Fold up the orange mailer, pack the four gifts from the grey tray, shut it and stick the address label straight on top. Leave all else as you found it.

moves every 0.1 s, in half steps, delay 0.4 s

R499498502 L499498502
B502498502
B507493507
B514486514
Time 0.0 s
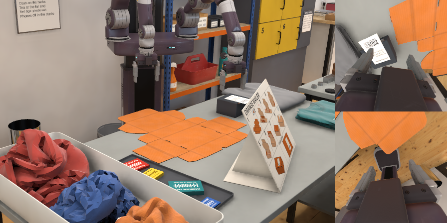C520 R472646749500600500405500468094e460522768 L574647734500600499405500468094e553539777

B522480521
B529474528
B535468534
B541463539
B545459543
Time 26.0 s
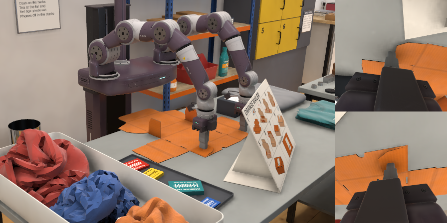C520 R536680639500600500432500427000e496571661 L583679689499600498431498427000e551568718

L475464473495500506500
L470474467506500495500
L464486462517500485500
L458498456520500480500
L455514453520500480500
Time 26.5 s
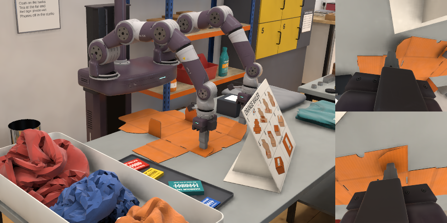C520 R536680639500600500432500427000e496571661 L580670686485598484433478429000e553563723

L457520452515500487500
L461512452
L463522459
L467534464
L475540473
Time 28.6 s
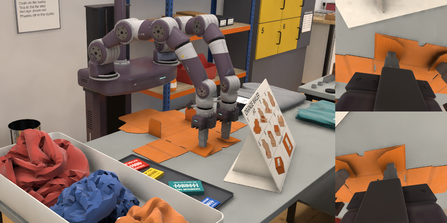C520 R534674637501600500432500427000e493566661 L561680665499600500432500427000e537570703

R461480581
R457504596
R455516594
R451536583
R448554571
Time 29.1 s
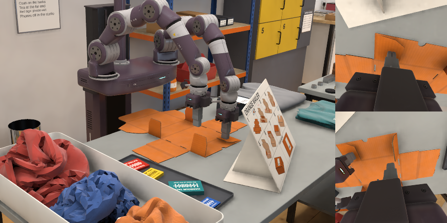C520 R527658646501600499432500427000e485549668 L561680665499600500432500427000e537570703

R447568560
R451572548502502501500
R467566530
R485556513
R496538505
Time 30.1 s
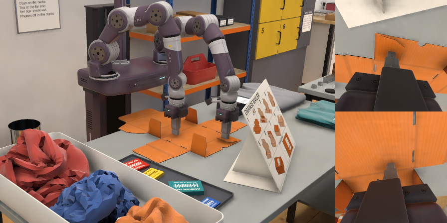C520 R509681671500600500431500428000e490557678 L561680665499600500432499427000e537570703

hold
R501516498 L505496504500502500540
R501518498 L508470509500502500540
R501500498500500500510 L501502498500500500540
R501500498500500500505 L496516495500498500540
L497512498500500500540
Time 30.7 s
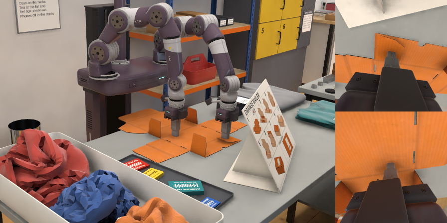C520 R509682671500600500431500428000e490557677 L561680665500600499432499427000e537570704

L499504502501500498514
L499498502
L497496500500500500500
hold
L499500502
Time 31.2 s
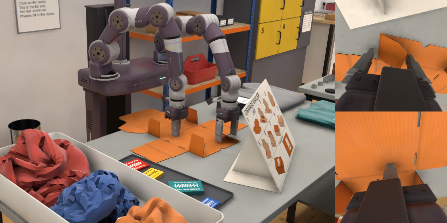C520 R509682671499600500431500428000e490557677 L562680665499600499432499427093e537570704

hold
hold
L499498502
L499490502
L497470500
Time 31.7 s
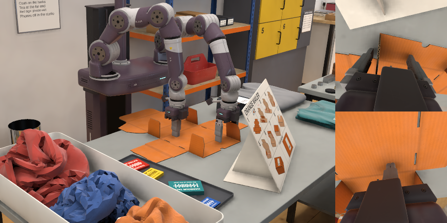C520 R509682671500600500431500428000e490557678 L562679665500600499432499427094e537570704

L497446500
L498424499
L495416496500494500500
L489422489499478502500
L481440478496454499500
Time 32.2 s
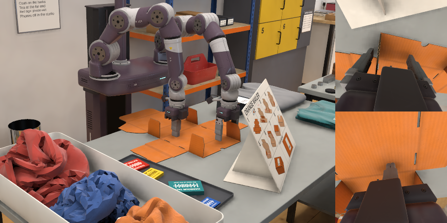C520 R509682671500600500431500428000e490557678 L562675665500600499432499427094e536565705

L471470465493428500500
L466490456490408500500
L464498452488402499500
L463500454487400497500
L461500455486400499500
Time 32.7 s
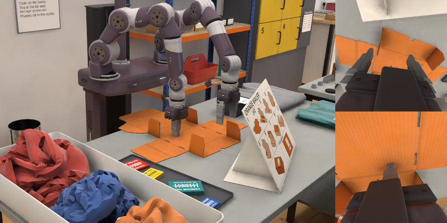C520 R509682671500600500431500428000e490557678 L560658662500600497445498416094e531555709

L464504458489404501500
L468520460496414505500
R499502502 L473546467507436510500
R499504502 L481576478518466519500
R499508502 L489588489521490521500
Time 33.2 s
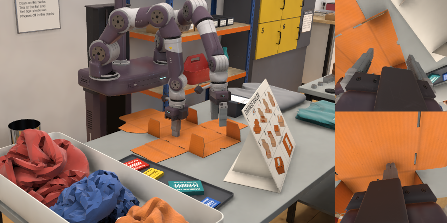C520 R509682671500600500431500428000e490557678 L549657649508599489539487409094e523556703

R499512502 L491580498515500517500
R499516502 L494558505
L495534506500502503500
L496516505
L498508503
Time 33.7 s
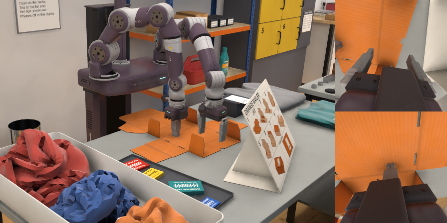C520 R509682671500600500431500428000e490557678 L544671642499600503571503430094e524575694

L495504506
L494502508
L495502506
L495502506
L494500508
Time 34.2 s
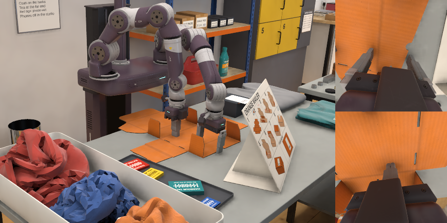C520 R509682671500600500431500428000e491558677 L542681643495600505571508430094e525583692

hold
hold
L494498508
L494496508
L493490510
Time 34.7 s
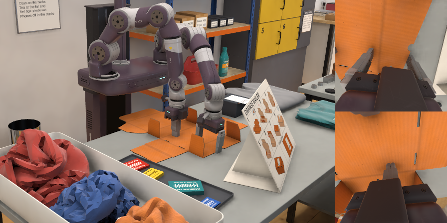C520 R509682671500600500431500428000e491557678 L542681644496600504571506429094e524581693

L493484510
L491478511
L489472511
L486466515
L484462518
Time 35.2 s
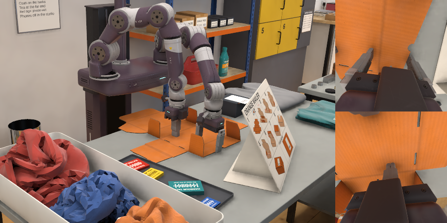C520 R509682671500600500431500428000e491557678 L542680644496600504571506429094e524580693

L483462519
L481466521
L483474515
L485484516
L485492516
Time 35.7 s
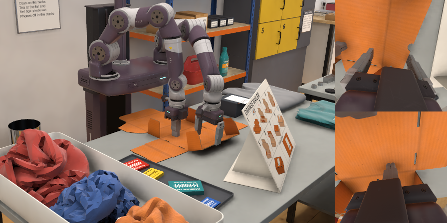C520 R509682671500600500431500428000e490557678 L540672646496600504571506430094e523572695

L486496515
L490498510
hold
hold
hold
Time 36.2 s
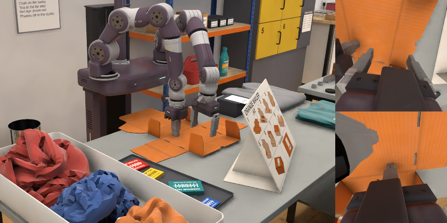C520 R509682671500600500431500428000e491558677 L535666651495600505571507430094e520564698

hold
hold
L503500500
hold
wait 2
L510506490
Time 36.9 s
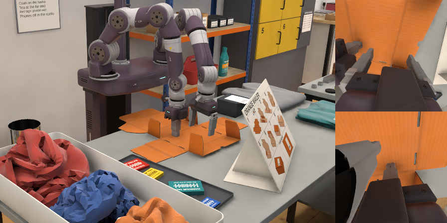C520 R509682671500600500431500428000e491558677 L535666652495600505571507430094e520564698

R499518502 L521512479
L532518469
L536522462
L529532469
L519540479
L509542492
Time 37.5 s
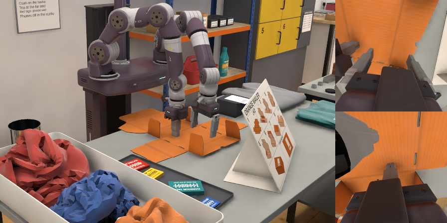C520 R509682671500600500431500428000e491558677 L537667649495600506571508430094e521567697

L501536498
L498526503
L496516505
L495510506
L492504507
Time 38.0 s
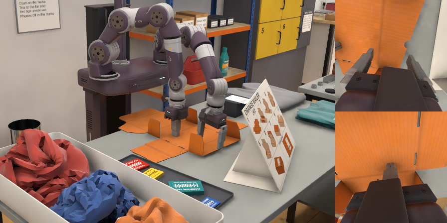C520 R509682671500600500431500428000e491558677 L543677643495600506571508430094e525582692

L491502508
L493500510
L493494510
L493488510
L491482511
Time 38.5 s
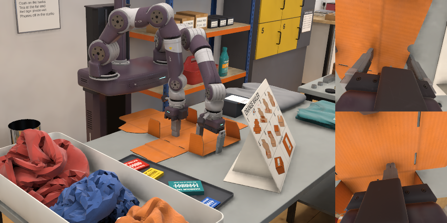C520 R509682671500600500431500428000e491558677 L542681644495600505571507430094e525582693

L489476511
L486472515
L484470518
L483470519
L481472521
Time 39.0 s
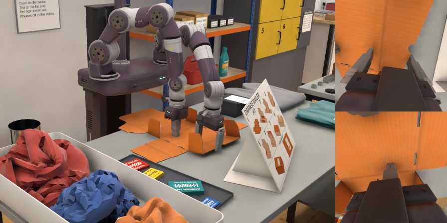C520 R509682671500600500431500428000e491557678 L541677645496600504571506429094e524577694

L479476521
L479480521
L480486523
L481492521
L485498516
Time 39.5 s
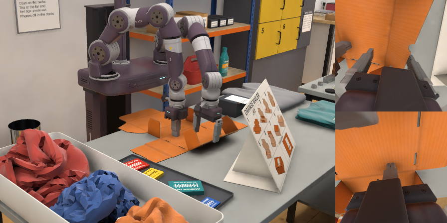C520 R509682671500600500431500428000e491558678 L538669648496600504571506429094e522568696

hold
L495504506
hold
L496502505502500501460
L503502500500500500460
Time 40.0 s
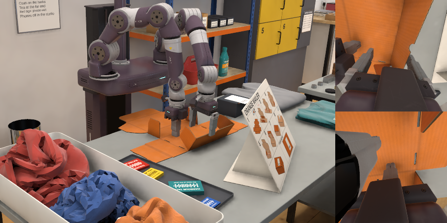C520 R509682671500600500431500428000e491558677 L535666651496600504571505430094e520564698

L506502495497500498460
L508508493496500495460
L505510496495500494460
L502512501497500498480
L499508502
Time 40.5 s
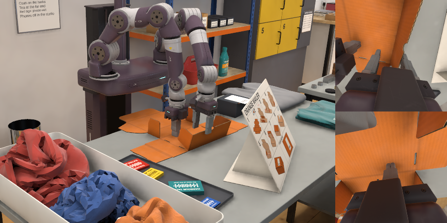C520 R509682671500600500431500428000e491558677 L535666650497600503571504429049e520564698

L499508502
hold
hold
hold
hold
R499496502 L499502502
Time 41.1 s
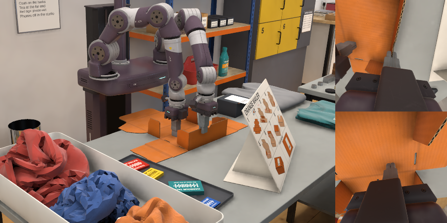C520 R509682671500600500431500428000e491558677 L536667649500600500571500429003e520564698

R499470502 L499498502
R499434502 L499496502
R496408502
R493398500
R486402492
R461424465
R433448439
R414470421
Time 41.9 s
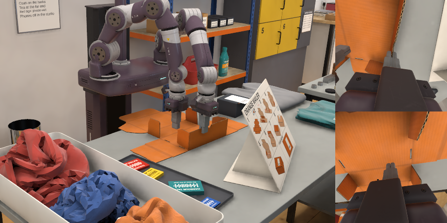C520 R509667671500600500431500428000e480544680 L536667649499600501571501429003e519563698

R406482415
R405488414
R403490416
R403490413
R405488414
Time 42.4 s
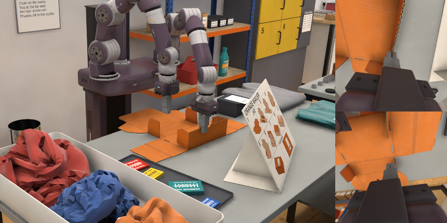C520 R494652657501600501431501427000e463533674 L536667649499600501571501429003e519563698

R405488417
R411490422
R429492438
R450492457
R474494478
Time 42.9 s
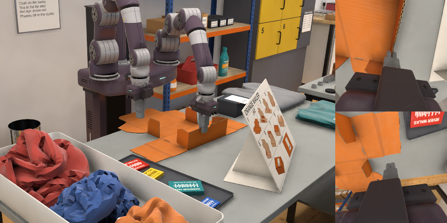C520 R471650636501600502431502428000e452532666 L536667649499600501571501429003e519563698

hold
hold
hold
hold
hold
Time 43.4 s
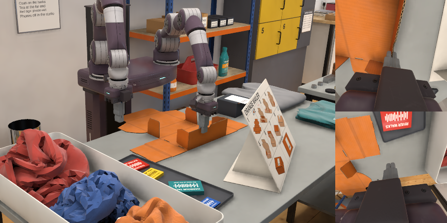C520 R455648622500600501431501428000e444533660 L536667649499600501571501429003e520563698

R502498504
hold
hold
hold
B496500500
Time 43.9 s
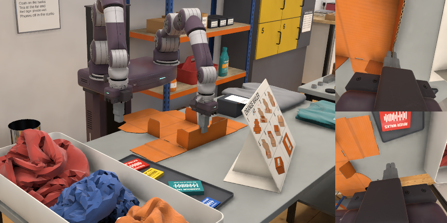C520 R455648622500600500431500428000e444533660 L536667649499600501571501429003e520563698

B484499500
L498498506 B469499500
L491496511 B456498500
B448498500
B447498500
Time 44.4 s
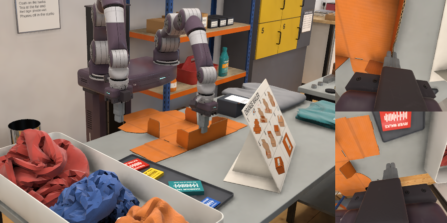C520 R454648623499600501431500428000e442533662 L535667650499600501571501429003e517563700

B453499500
R507502498500500500500 B465499500
B481499500
B490496500
B485490500
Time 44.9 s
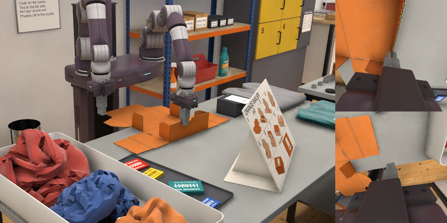C520 R433648641500600500431500428000e423533678 L514666668500600500571501429003e498563717

B473481500
B464475500
B462474501
B468478501
B480486500
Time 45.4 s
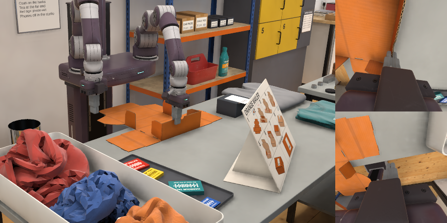C520 R428648643499600501431500428000e416533682 L508667671499600501571502429003e491563720

hold
hold
hold
hold
hold
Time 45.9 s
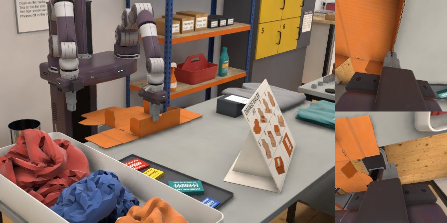C520 R406648647501600500431500428000e396533685 L487666675500600500571500429003e472563723

hold
hold
hold
hold
hold
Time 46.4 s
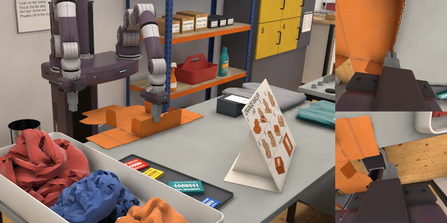C520 R407648647500600500431500428000e396533685 L488666674499600501571501429003e471563723

L499498502500500500500
L504498501500504500500
L520500497500510500500
L532500494498518499500
L535500494498522499500
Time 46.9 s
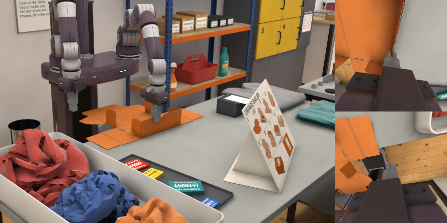C520 R408648647500600500431500428000e396533685 L488667674499600501571502430003e472563723

L533498493498524499500
L529498495497526500500
L521498496497528500500
L512500497497530500500
L502500497497534500500
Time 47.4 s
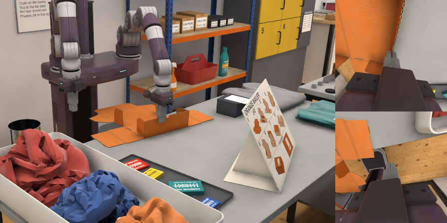C520 R408648647500600500431500428000e396533685 L495667673499600503558503419003e475567722

L492498494497536500500
L476498492497536500500
L459498488497538500500
L445498486499540502500
L438498483500542500500
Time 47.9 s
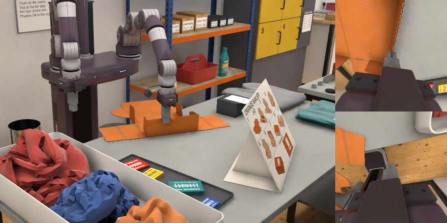C520 R408648647500600500431500428000e396533685 L498667671500600502531502405003e476569722

L434498484499544502500
L431498488499544502500
L429498494499544502500
L427500500499546502500
L425500506499546502500
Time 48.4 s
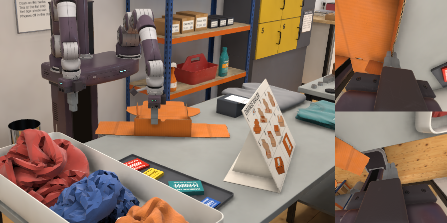C520 R408648647500600500431500428000e396533685 L483667667501600502493502400003e468568719

L426498508499546502500
L429498516499546502500
L440498529499548502500
L453498542500548503500
L464498553500548503500
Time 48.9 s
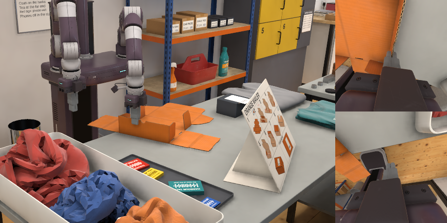C520 R408648647500600500431500428000e396533685 L466667666502600502455502411003e459566719

L473498562500548503500
L478498574502548501500
L488498584502546501500
L499498590502546501500
L509498590502546501500
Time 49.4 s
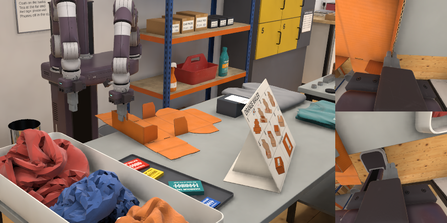C520 R408648647500600500431500428000e396533685 L451667677502600500417501444003e450557724

L515498582502544501500
L522500570503544500500
L526500555503542500500
L527498543503542502500
L529498535503540502500
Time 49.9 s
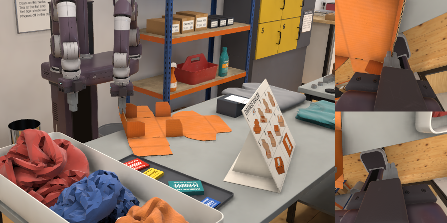C520 R408648647500600500431500428000e396533684 L451667697502600499402501481003e449549731

L525500529503538500500
L519500525503538500500
L515500519503538500500
L517500513503534500500
L520498507503532500500
